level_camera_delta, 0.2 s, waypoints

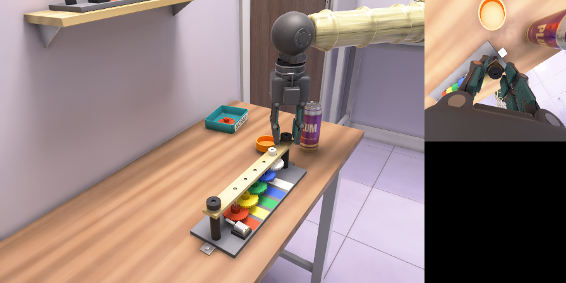R 156 381 681, 0 100 0, 100 0 -6, 35. Camera 488, -3 50 87, 100 6 0

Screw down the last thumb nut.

R500500499500404501500
